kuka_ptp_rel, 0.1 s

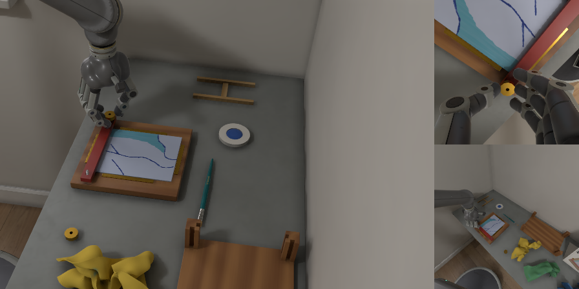R joints -57 34 -54 106 14 67 140, 560 133 64, 0 0 -100, -98 -17 0, 23, tips 0 -23 176, 30 20 178, 0 24 178, -30 18 177. Torso joints 630. Base. Camera 474 -864 905, 26 67 -69, 95 -30 6

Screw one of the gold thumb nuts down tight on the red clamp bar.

PTP_REL {A1 -1.91, A2 1.89, A3 -3.29, A4 0.19, A5 2.35, A6 1.56, A7 9.73}
GRIP(7.4)
SET_middle({middle_x 0.0, middle_y -1.1, middle_z 0.0})
